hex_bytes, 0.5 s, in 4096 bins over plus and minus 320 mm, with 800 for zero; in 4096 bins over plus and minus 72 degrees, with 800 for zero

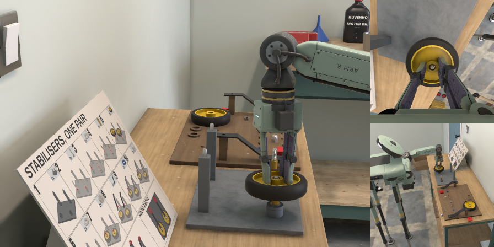R 184 448 1091, 2 100 -8, 98 0 22, 27. Base. Camera 551, 0 30 95, 100 0 0

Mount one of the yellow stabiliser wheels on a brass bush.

8037FF80F80588D802FC4800800800
